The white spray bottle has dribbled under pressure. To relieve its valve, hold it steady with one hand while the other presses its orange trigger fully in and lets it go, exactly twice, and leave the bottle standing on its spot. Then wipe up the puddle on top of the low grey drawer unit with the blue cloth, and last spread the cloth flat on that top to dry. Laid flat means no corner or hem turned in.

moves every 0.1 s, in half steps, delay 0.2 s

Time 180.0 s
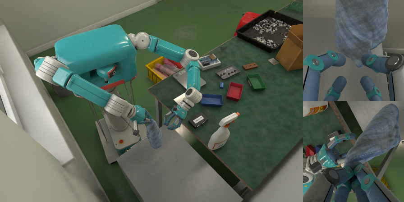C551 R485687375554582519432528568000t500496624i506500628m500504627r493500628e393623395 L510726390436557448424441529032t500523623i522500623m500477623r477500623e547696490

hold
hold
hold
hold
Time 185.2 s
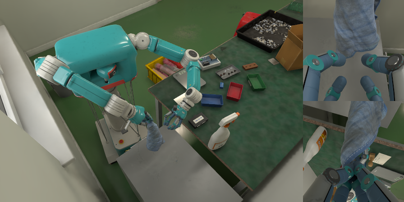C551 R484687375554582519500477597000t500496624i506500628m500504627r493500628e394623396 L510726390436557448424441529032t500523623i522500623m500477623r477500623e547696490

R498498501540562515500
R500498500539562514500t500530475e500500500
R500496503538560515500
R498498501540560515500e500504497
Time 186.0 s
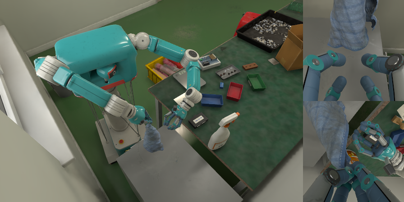C551 R484687375554582519576443530000t500498623i506500628m500504627r492500628e394623396 L510726390436557448424441529032t500523623i522500623m500477623r477500623e547696490

R500496500530546511500
R500496503522534507500
R500498503513520505500
R497498500507510503500
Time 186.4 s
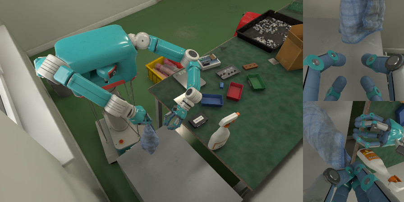C551 R485687375554582519584447490000t500498623i506500628m500504627r492500628e394622397 L510726390436557448424441529032t500523623i522500623m500477623r477500623e547696490

hold
hold
R500496503
hold
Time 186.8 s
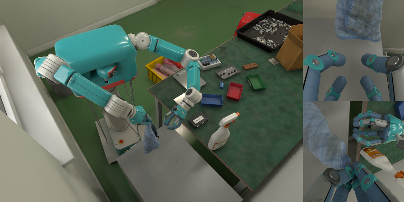C551 R484687375554582519584448484000t500498623i506500628m500504627r492500628e394622397 L510726390436557448424441529032t500523623i522500623m500477623r477500623e547696490

hold
hold
hold
hold
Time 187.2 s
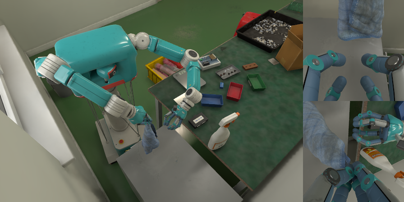C551 R485687375554582519584448484000t500498623i506500628m500504627r493500628e395622397 L510726390436557448424441529032t500523623i522500623m500477623r477500623e547696490

hold
hold
hold
hold
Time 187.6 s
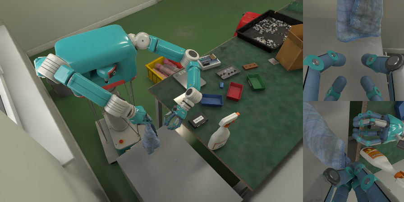C551 R485687375554582519584448484000t500498623i506500628m500504627r492500628e395622397 L510726390436557448424441529032t500523623i522500623m500477623r477500623e547696490

hold
hold
hold
hold
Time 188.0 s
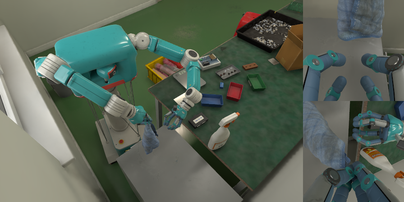C551 R485687375554582519584448484000t500498623i506500628m500504627r493500628e395622397 L510726390436557448424441529032t500523623i522500623m500477623r477500623e547696490

hold
hold
hold
hold
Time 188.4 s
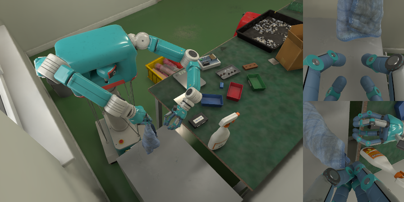C551 R485687375554582519584448484000t500498623i506500628m500504627r493500628e395622397 L510726390436557448424441529032t500523623i522500623m500477623r477500623e547696490

hold
hold
hold
hold
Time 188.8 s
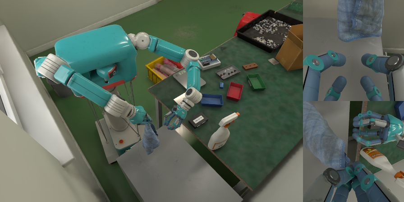C551 R485687375554582519584448484000t500498623i506500628m500504627r492500628e395622397 L510726390436557448424441529032t500523623i522500623m500477623r477500623e547696490

hold
hold
hold
hold
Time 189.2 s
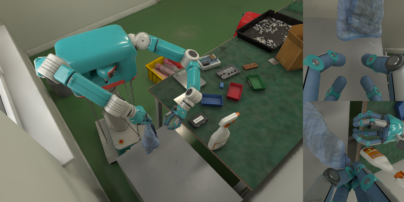C551 R485687375554582519584448484000t500498623i506500628m500504627r493500628e395622397 L510726390436557448424441529032t500523623i522500623m500477623r477500623e547696490

hold
hold
hold
hold
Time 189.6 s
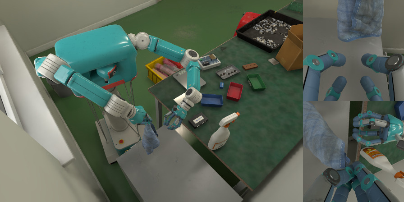C551 R485687375554582519584448484000t500498623i506500628m500504627r493500628e395622397 L510726390436557448424441529032t500523623i522500623m500477623r477500623e547696490

hold
hold
hold
hold
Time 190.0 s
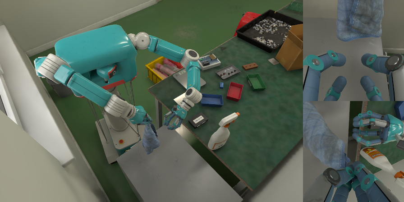C551 R485687375554582519584448484000t500498623i506500628m500504627r493500628e395622397 L510726390436557448424441529032t500523623i522500623m500477623r477500623e547696490

hold
hold
hold
hold
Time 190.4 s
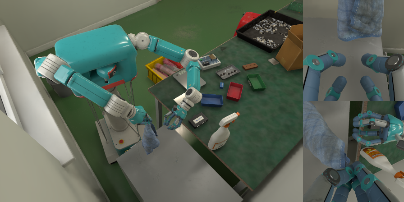C551 R485687375554582519584448484000t500498623i506500628m500504627r493500628e395622397 L510726390436557448424441529032t500523623i522500623m500477623r477500623e547696490

hold
hold
hold
hold
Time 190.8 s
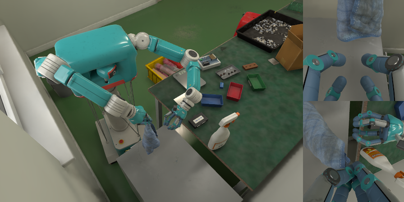C551 R485687375554582519584448484000t500498623i506500628m500504627r493500628e395622397 L510726390436557448424441529032t500523623i522500623m500477623r477500623e547696490

hold
hold
hold
hold
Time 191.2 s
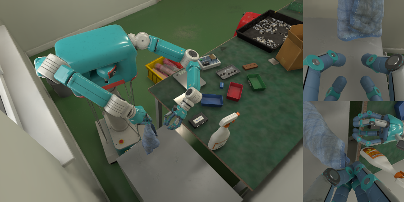C551 R485687375554582519584448484000t500498623i506500628m500504627r493500628e395622397 L510726390436557448424441529032t500523623i522500623m500477623r477500623e547696490

hold
hold
hold
hold
